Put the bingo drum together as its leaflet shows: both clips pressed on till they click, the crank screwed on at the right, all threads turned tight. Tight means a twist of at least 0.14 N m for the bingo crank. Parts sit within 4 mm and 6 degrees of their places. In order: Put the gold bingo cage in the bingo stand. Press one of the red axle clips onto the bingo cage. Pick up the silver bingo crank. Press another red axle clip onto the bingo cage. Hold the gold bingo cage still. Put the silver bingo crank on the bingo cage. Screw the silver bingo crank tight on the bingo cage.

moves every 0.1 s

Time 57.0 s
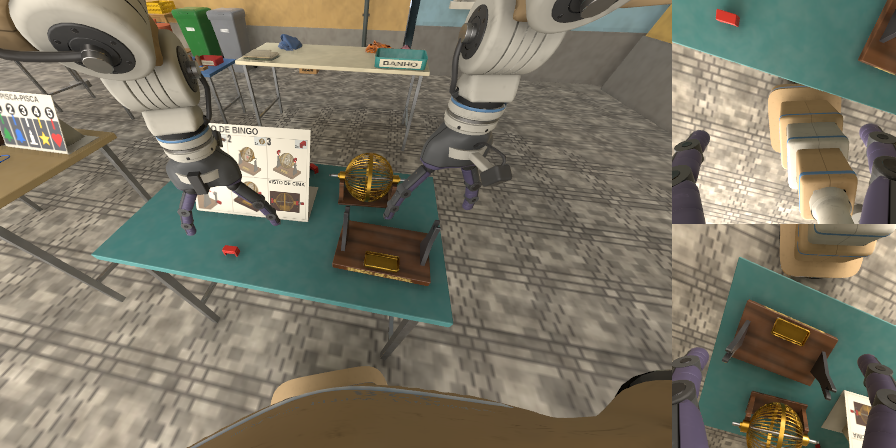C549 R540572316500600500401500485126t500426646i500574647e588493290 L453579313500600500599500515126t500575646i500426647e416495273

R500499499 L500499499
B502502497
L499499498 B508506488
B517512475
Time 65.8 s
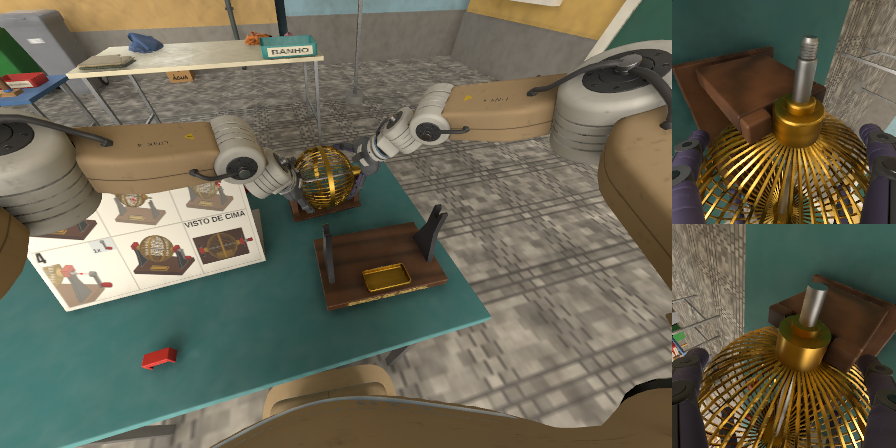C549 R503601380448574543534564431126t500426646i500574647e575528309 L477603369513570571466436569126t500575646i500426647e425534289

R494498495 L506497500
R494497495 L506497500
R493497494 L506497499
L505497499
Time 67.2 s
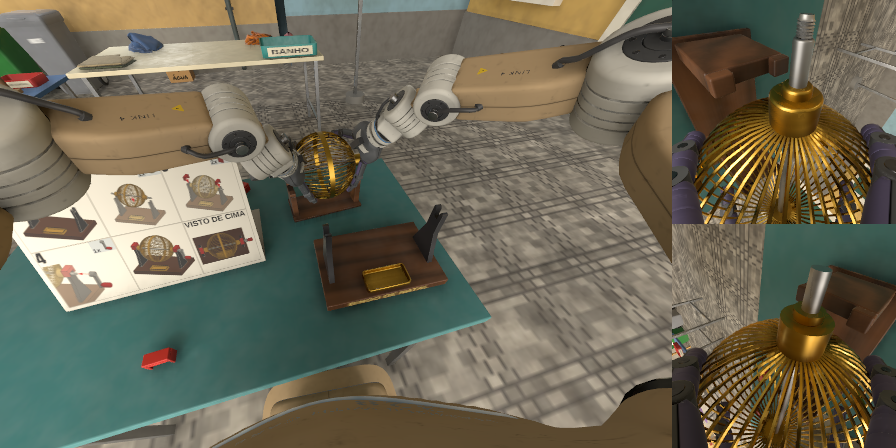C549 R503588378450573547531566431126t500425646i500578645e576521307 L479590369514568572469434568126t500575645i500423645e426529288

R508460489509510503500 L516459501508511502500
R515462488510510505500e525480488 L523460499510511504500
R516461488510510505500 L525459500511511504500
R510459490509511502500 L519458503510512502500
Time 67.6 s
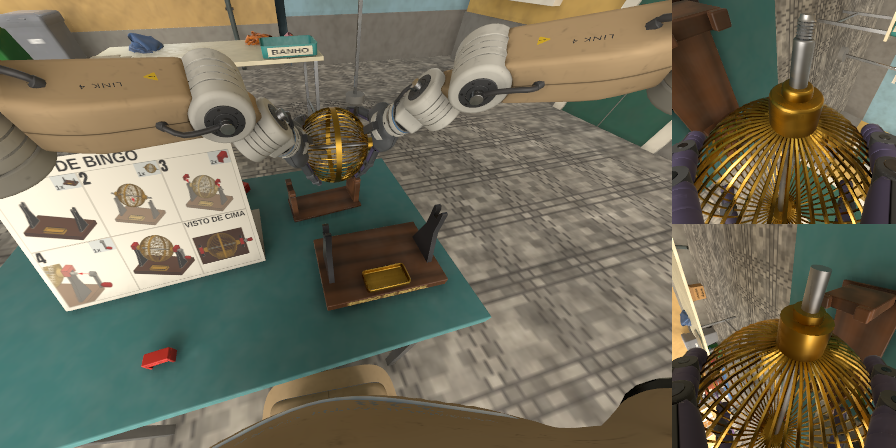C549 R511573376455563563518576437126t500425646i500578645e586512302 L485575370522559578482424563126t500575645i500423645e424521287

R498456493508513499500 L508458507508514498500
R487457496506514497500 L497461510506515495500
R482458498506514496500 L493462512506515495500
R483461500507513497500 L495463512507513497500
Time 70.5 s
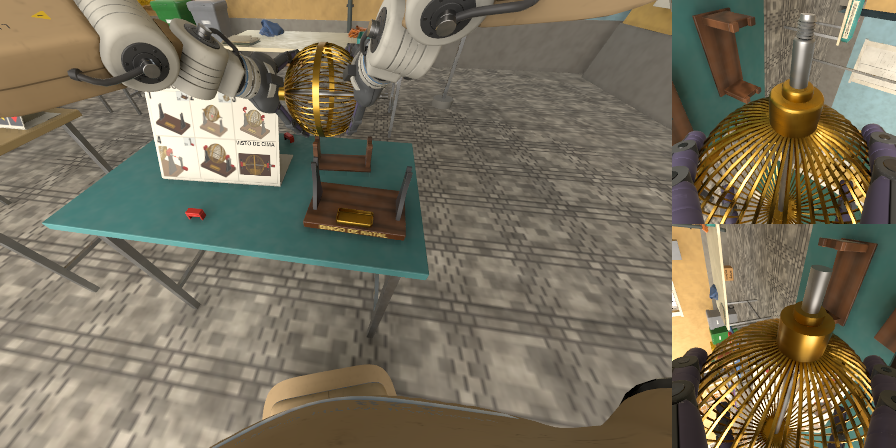C549 R507547378479551583503585448126t500425646i500578645e569496297 L481550381548544576497415552126t500576645i500423645e413516284

B462466537
B468472532
B475479524
B482485517
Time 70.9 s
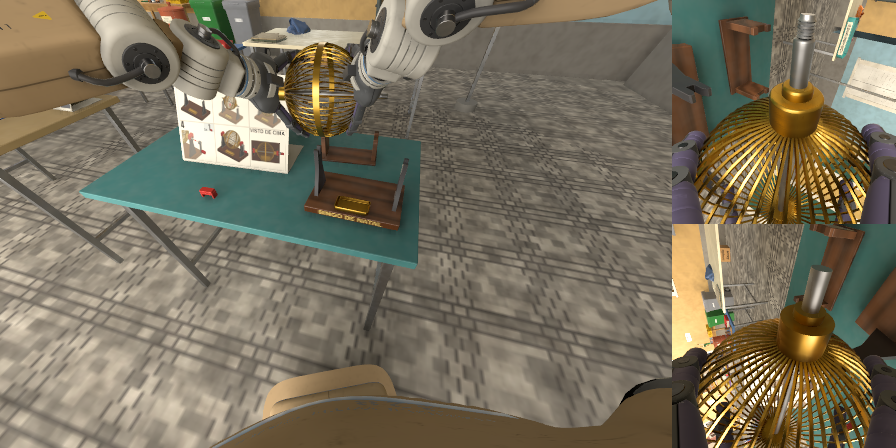C549 R507547378479552583503585448126t500425646i500578645e568496297 L481550381548544576497415552126t500576645i500423645e412516284

B491492509
B497496504
B499494504
B499489508
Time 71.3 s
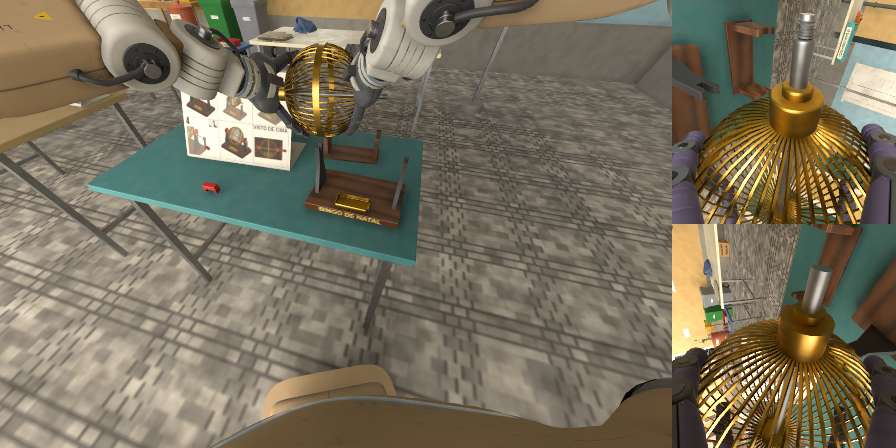C549 R507547378480552583503585448126t500425646i500578645e569496296 L481550381548544575497415552126t500576645i500423645e413516283

B498483513
B498477517
B497470522
B496464526
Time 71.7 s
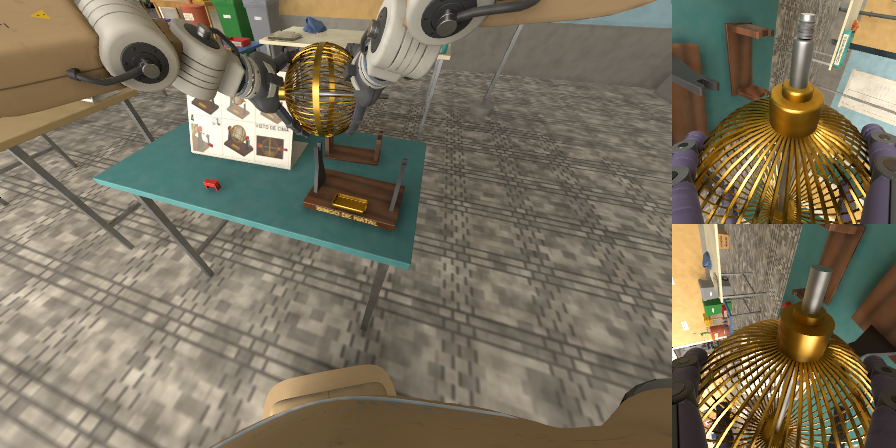C549 R507547378479552583503585448126t500425646i500578645e569496296 L481550381548544576497415552126t500576645i500423645e413516283

B495459530
B495453534
B494449537
B494444541
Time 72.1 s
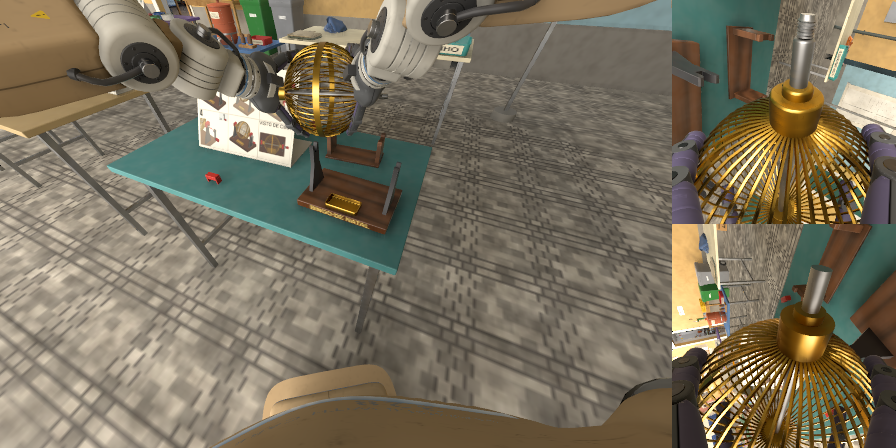C549 R507547378480552583503585448126t500425646i500578645e569496296 L481550381548544576497415552126t500576645i500423645e413516283

B494438545
B493435547
B493432549
B493428552
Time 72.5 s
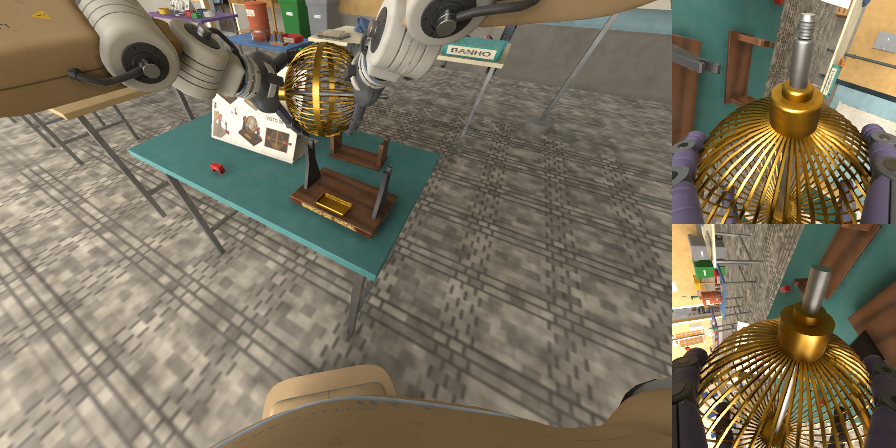C549 R507547378479552583503585448126t500425646i500578645e569496296 L481550381548544576497415552126t500576645i500423645e413516283

B493428553
B493423556
B493424555
B493422557
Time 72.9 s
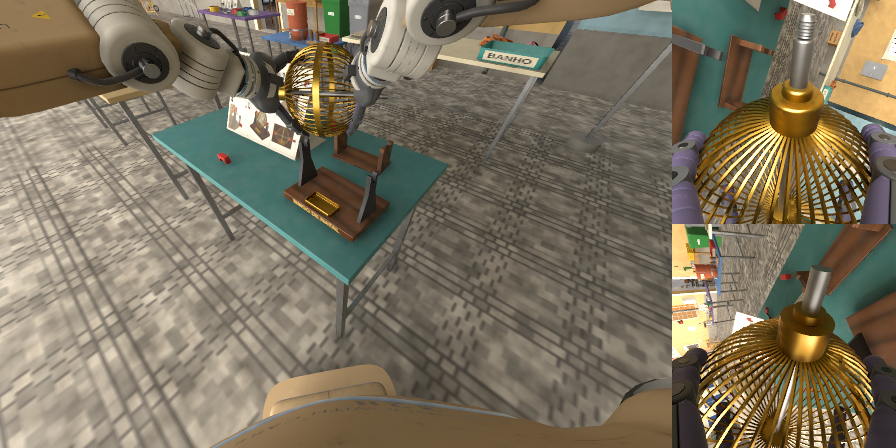C549 R507547378479552583503585448126t500425646i500578645e569496296 L481550381548544576497415552126t500576645i500423645e413516283

B493422557
B492422557
B492423556
B493425555
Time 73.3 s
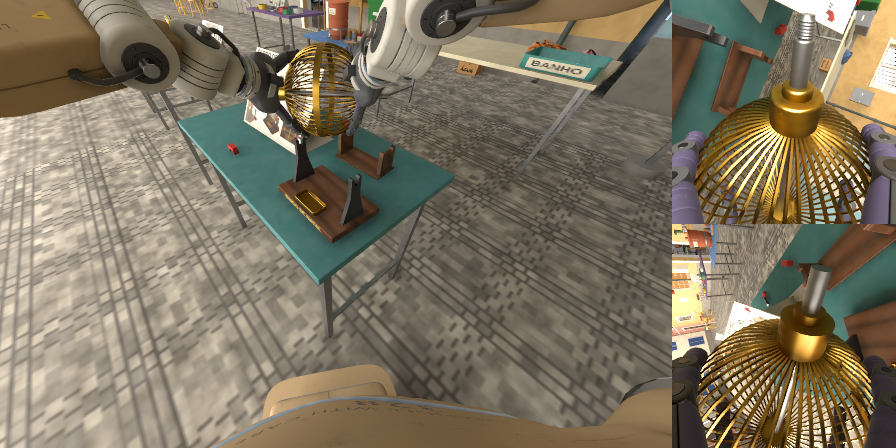C549 R507547378479552583503585448126t500425646i500578645e569496296 L481550381548544576497415552126t500576645i500423645e413516283

B493426554
B493427553
B493431550
B494435547
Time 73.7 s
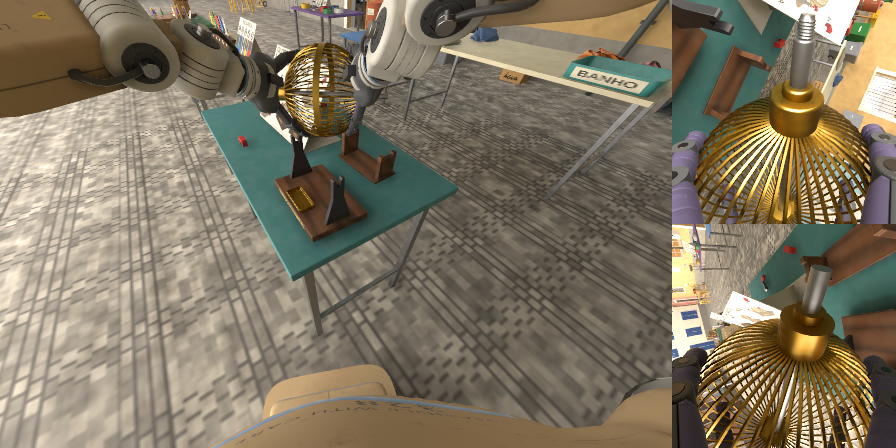C549 R507547378479552583503585448126t500425646i500578645e568496296 L481550381548544576497415552126t500576645i500423645e412516283

B494436546
B494441543
B494445540
B494451536
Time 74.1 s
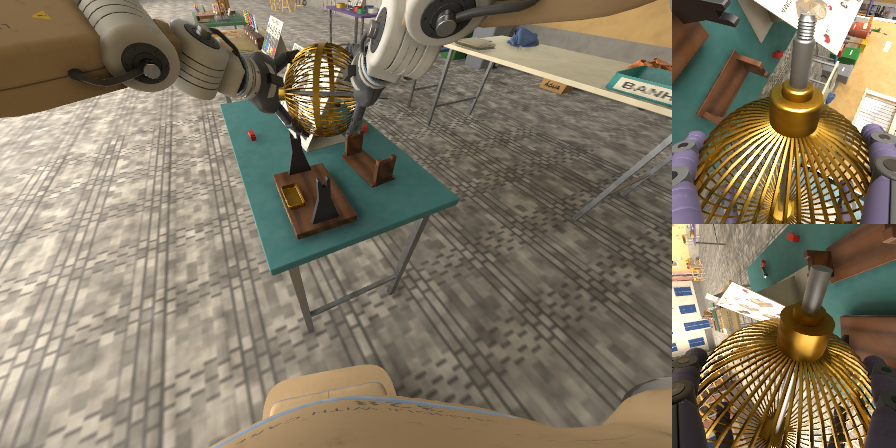C549 R507547378479552583503585448126t500425646i500578645e568496296 L481550381548544576497415552126t500576645i500423645e412516283

B495456532
B496462528
B496467524
B496472520
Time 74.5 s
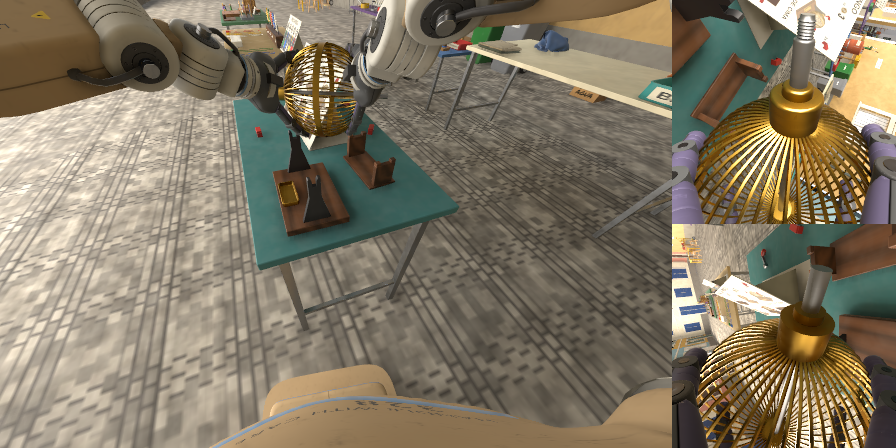C549 R507547378479552583503585448126t500425646i500578645e569496296 L481550381548544576497415552126t500576645i500423645e413516283

B497480515
B498486510
B499492506
B500495503
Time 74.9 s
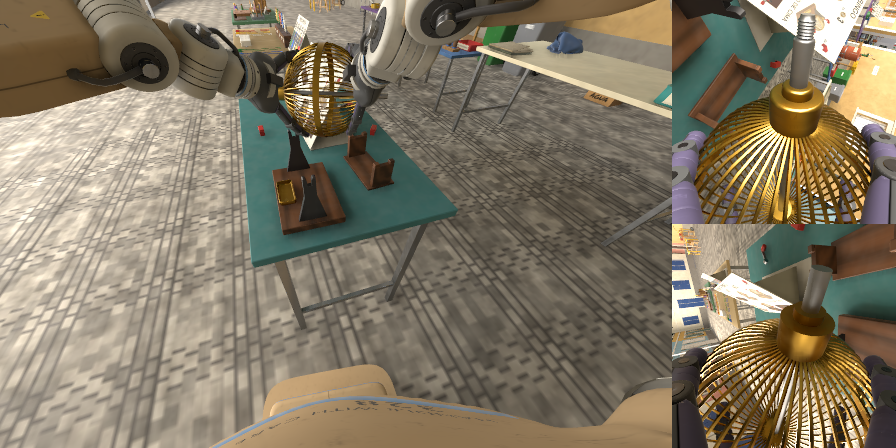C549 R507547378479552583503585448126t500425646i500578645e568496296 L481550381548544576497415552126t500576645i500423645e412516283

B499492506
B498484512
B497475519
B496466526
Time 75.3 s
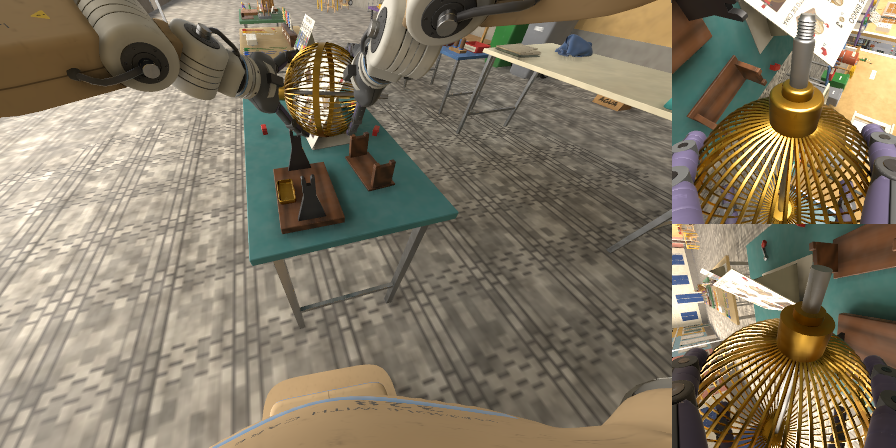C549 R507547377480552583503585448126t500425646i500578645e570496296 L481550381548544576497415552126t500576645i500423645e414516283

B494458532
B494450538
B493442544
B493436548
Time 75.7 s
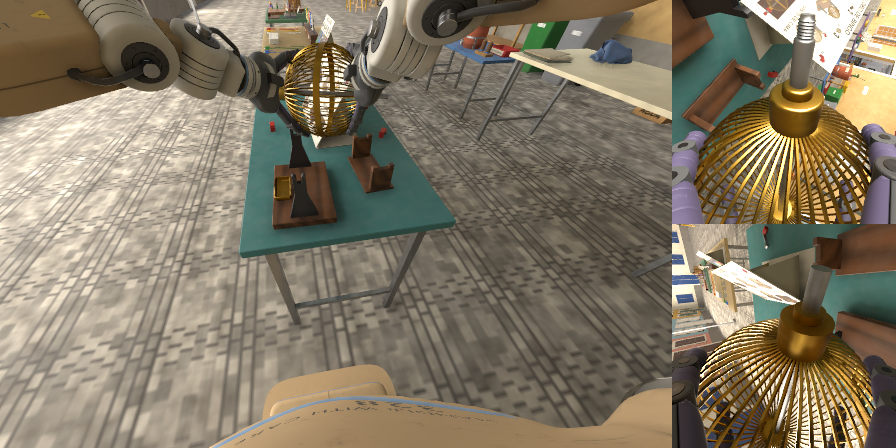C549 R507547378480552583503585448126t500425646i500578645e570496296 L481550381548544576497415552126t500576645i500423645e413516283

Lt500493502i500515505 B493433550
B493429554
B492427555
B492424556
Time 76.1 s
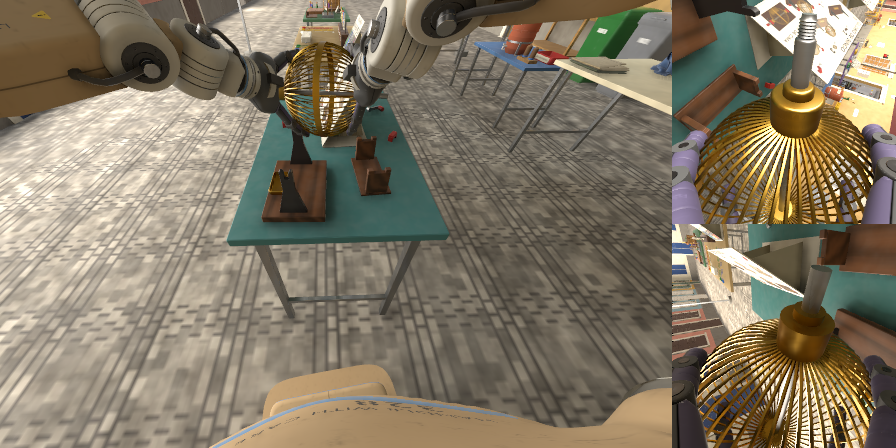C549 R507547378479552583503585448126t500425646i500578645e569496296 L481550381548544575497415552126t500576645i500424646e413516283

B492426555
B493428555
B493431552
B493434549
